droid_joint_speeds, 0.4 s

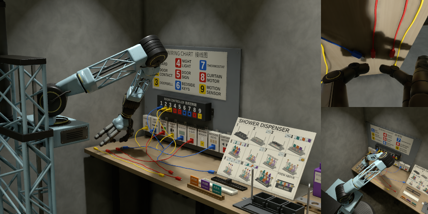R joints 35 63 57 120 -58 27 -113, 597 215 54, -3 43 -90, -98 17 11, 24, tips 0 -25 158, 30 119 162, 0 23 160, -30 125 157. Torso joints 510. Base. Camera -884 -1632 700, 69 70 -18, 71 -70 0

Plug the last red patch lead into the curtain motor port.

[-0.04, 0.02, -0.03, -0.02, -0.01, -0.01, 0.00, 0.84, 0.000, 0.000, 0.000, 0.000, 0.000, 0.000, 0.000, 0.000, 0.000, 0.000, 0.000, 0.000, 0.000, 0.000, 0.000, 0.000]
